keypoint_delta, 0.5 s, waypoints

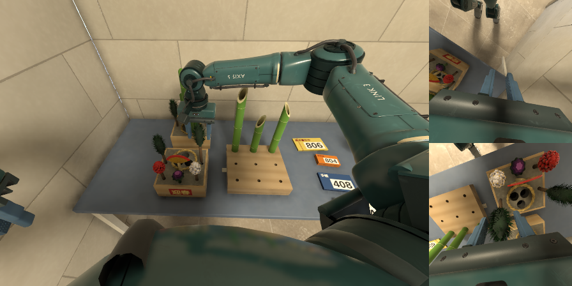R -53 380 406, -1 100 0, -100 -1 9, 56. L -349 293 91, 1 100 0, -93 1 -37, 24. Base. Head -22 46. Camera 637, 0 72 70, 100 0 0

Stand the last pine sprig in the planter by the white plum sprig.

R499518506496499500505500499 B500500500
